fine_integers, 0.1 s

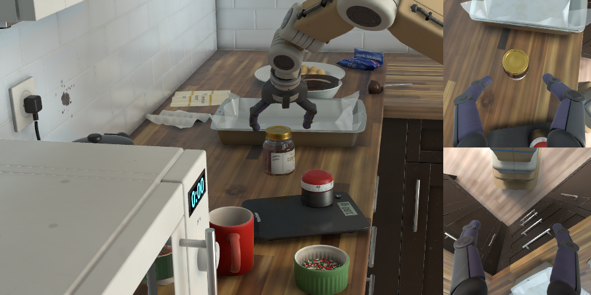R 284 26 135, 0 0 -100, 0 100 0, 126, tips 0 -74 146, 0 74 147. L 489 430 127, 49 -29 -82, -50 -87 0, 90, tips 0 54 146, 0 -53 147. Camera -721 1305 639, 80 -48 -35, -52 -85 -4
28357,2599,13546,-10,-31394,30,12610,0,-7439,14612,0,7363,14674,48941,42971,12664,27606,-7407,8559,9044,0,5393,14606,0,-5311,14680

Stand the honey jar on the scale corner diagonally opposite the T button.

28285,2585,13565,-11,-31398,14,12610,0,-7436,14613,0,7360,14675,49677,42821,12732,27580,-7438,8699,9097,0,5411,14604,0,-5367,14679
